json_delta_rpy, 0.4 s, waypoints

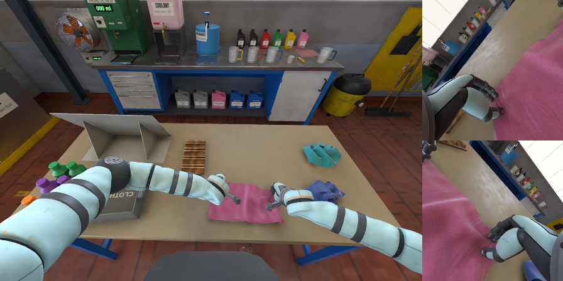R 373 -260 864, 0 0 -100, 99 -12 0, 20, tips 12 23 104, 18 55 105, 3 57 105. L 411 -38 863, 0 0 -100, -99 15 0, 21, tips 12 -23 104, 18 -57 106, 3 -57 105. Base. Head 0 45. Camera 83 -1 1505, 69 0 -72, 0 -100 0

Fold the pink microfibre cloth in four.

{"right": {"position": {"x": 0.3, "y": -0.7, "z": -4.1}, "rotation": {"roll": -0.1, "pitch": 0.2, "yaw": -0.1}, "grip": 0.00, "thumb": {"thumb_x": 4.3, "thumb_y": 33.2, "thumb_z": -14.8}, "index": {"index_x": -1.1, "index_y": -21.0, "index_z": -8.0}, "middle": {"middle_x": 1.1, "middle_y": -12.2, "middle_z": -4.8}}, "left": {"position": {"x": 0.4, "y": 0.2, "z": -3.0}, "rotation": {"roll": 0.1, "pitch": 0.0, "yaw": 0.0}, "grip": 0.00, "thumb": {"thumb_x": 4.4, "thumb_y": -34.9, "thumb_z": -16.8}, "index": {"index_x": -1.5, "index_y": 24.1, "index_z": -9.8}, "middle": {"middle_x": 0.0, "middle_y": 13.1, "middle_z": -5.2}}, "base": {"forward": 0.0, "left": 0.1, "turn_left": 0.0}}
